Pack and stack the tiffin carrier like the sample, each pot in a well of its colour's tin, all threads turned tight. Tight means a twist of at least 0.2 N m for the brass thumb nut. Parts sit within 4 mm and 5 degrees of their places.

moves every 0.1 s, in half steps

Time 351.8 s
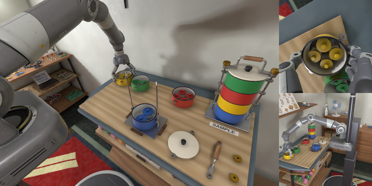C538 R455627466500600500589500546125t500423675i530566678m500572677r470567678e447505384

Rt500520503i500496501m500491502r500496501
Rt500522503i500493501m500489502r500493501
Rt500523501i500489500m500482501r500489500
Rm500481501
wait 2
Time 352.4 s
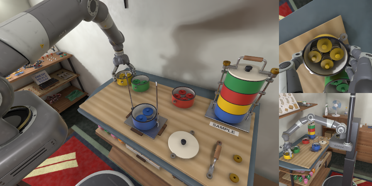C538 R455628466500600500589500546123t500426676i530566678m500573677r470566679e447505384

R500502500500500500500t500522502
hold
R499500498
R498492491500498500500
R495478482500494500500
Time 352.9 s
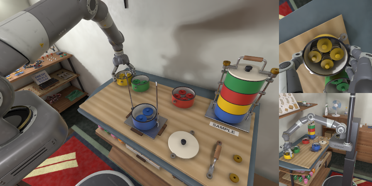C538 R454627465500600500588500547123t500426676i530566678m500573677r470566678e447504384

R490454462500488500500
R484434439500482500500
R481420426500478500500e512398441
R483416420500476500500
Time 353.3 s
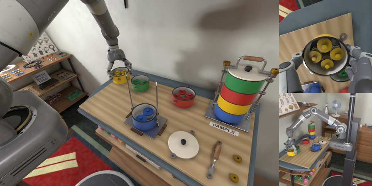C538 R451612451501600501580499560123t500426676i530566678m500573677r470566678e449486375

R487414420498476501500
R490414418498476501500
R495412420498474501500
R503412422498474501500
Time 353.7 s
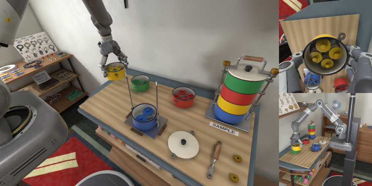C538 R449595436500600501569499573122t500427676i530565678m500572677r470566678e448465357

R515412425498476501500
R527414426498478501500
R542418431498480501500
R555420436498484501500
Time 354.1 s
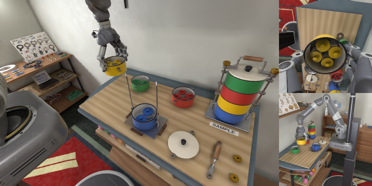C538 R454576419500600501555499583122t500426676i530564678m500572677r470566678e445451338

R567426440498488501500
R575434438
R579442433498498499500
R576448428498498499500
